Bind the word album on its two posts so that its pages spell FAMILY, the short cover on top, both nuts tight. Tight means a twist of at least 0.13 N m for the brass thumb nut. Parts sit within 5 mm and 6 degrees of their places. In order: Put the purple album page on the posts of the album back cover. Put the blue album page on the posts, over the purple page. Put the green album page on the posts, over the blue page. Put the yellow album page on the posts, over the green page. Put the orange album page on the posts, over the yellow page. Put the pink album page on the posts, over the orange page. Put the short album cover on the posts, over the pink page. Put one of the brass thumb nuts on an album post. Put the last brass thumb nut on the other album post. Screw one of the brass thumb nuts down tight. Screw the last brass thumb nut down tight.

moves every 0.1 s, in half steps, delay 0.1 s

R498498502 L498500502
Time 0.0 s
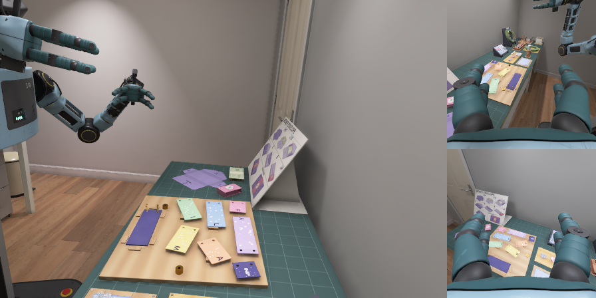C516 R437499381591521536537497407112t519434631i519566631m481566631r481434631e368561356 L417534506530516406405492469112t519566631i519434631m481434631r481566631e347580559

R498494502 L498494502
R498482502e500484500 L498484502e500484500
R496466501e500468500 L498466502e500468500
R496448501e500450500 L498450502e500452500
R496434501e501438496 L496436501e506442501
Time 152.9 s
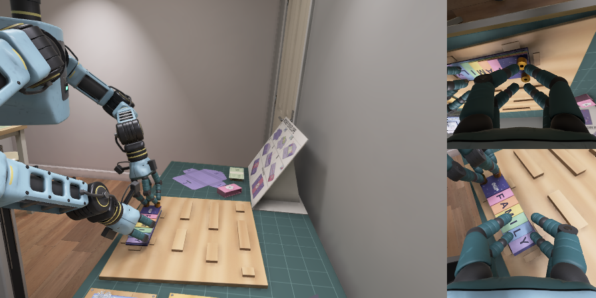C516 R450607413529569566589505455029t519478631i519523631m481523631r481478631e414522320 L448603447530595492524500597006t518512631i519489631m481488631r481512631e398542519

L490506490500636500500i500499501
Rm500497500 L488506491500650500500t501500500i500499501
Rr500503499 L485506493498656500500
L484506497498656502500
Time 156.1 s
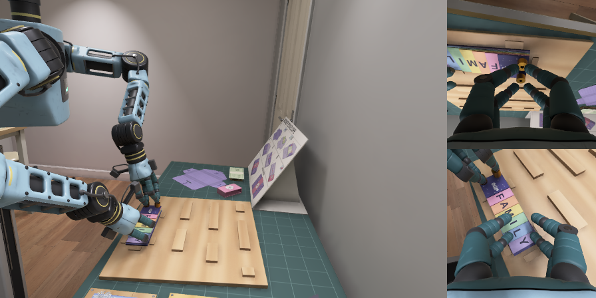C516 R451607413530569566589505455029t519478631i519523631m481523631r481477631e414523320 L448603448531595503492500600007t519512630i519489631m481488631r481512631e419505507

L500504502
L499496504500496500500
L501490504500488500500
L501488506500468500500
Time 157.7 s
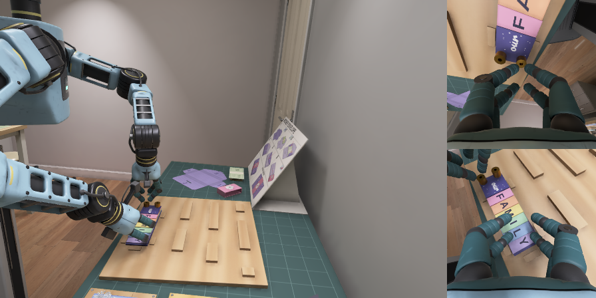C516 R451607413529569566589505455029t519478631i519523631m481523631r481477631e414522320 L443601451488595528408500462007t519512632i519489631m481488631r481512631e418520499

L488500489500352500500
L492500488500354500500
L495500487500354500500
L499500485500354500500
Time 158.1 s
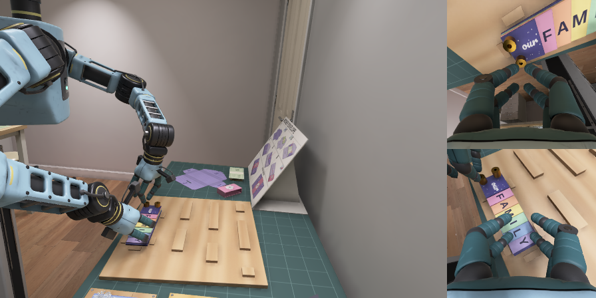C516 R451607413529569566589505455029t519478631i519523631m481523631r481477631e414522320 L441601450472595513457500410007t519512632i519489631m481488631r481512631e415524503

L503500486500352502500
L505500487500352502500
L507500487500352502500
L510500490500352500500
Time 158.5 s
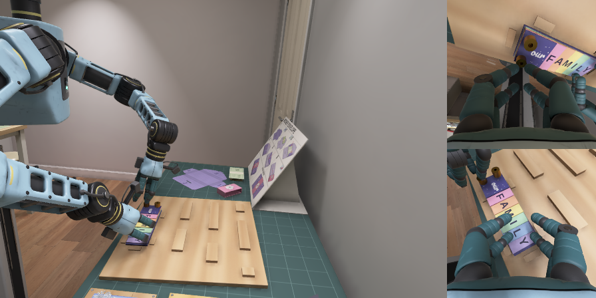C516 R451607413529569566589505455029t519478631i519523631m481523631r481477631e414522320 L441601447472595489537500407007t519512632i519489631m481488631r481512631e411528512

L512500492500352500500
L513500495498352500500e461522547
L515500497498352500500e463526537
L514500501498352500500e464532525
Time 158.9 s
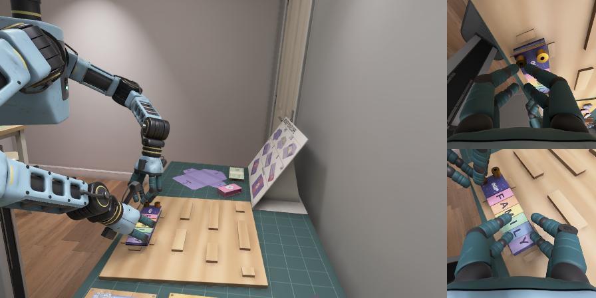C516 R451607413529569566589505455029t519478631i519523631m481523631r481477631e414522320 L444601444493595471597500474007t519512632i519489631m481488631r481512631e405531521

L513500505498352500500
L513498507498352500500
L512498509498352500500
L510500512500352500500
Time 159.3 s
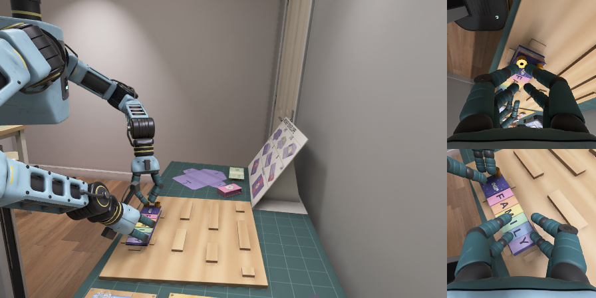C516 R451607413529569566589505455029t519478631i519523631m481523631r481478631e414522320 L446601445517595474584500554007t519512632i519488631m481488631r481512631e400536524

L507500514500358500500
L504502511500384498500e492538459
L502506509500416498500
L501512506500450498500
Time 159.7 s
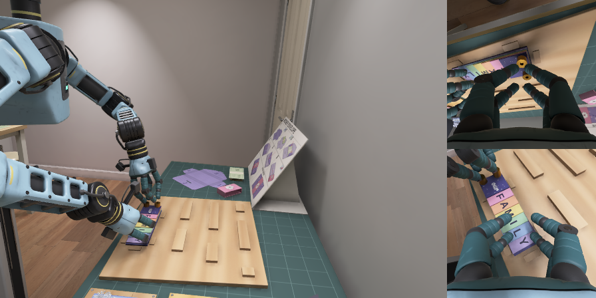C516 R451607413529569566589505455029t519478631i519523631m481523631r481478631e414522320 L448601447530595493522500598007t519512632i519488631m481488631r481512631e397544519

L501516504500480500500
L498514500500518500500
L499510496500554500500
L496508491500594500500
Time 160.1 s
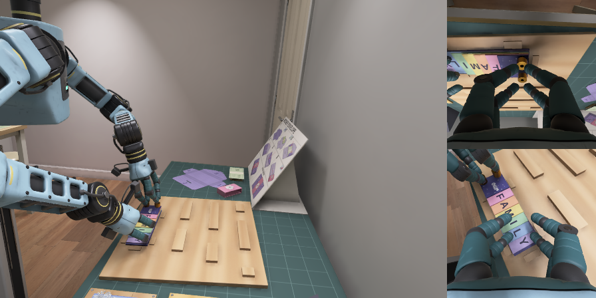C516 R451607413530569566589505455029t519478631i519523631m481523631r481478631e414522320 L448603448531595499504500600007t519512631i519488631m481488631r481512631e397546516

L494508489500624500500
L490506488500644500500
Rr500502500 L488506489500654500500
L485506493498656502500
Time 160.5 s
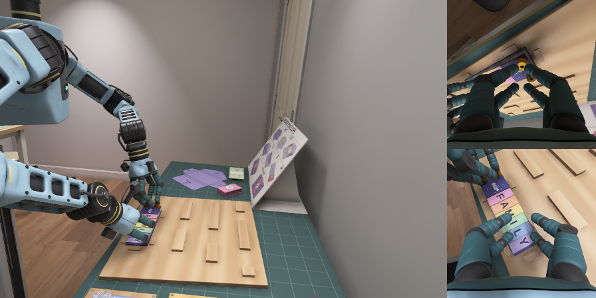C516 R450607413530569566589505455029t519478631i519523631m481523631r481478631e414522320 L447603446525595483559499581008t519512631i519488631m481488631r481512631e398540522

L485506495498656502500
L484506499498656502500t500499500
L484506500498656502500
Rm500498501 L485504505498658502500i500502499
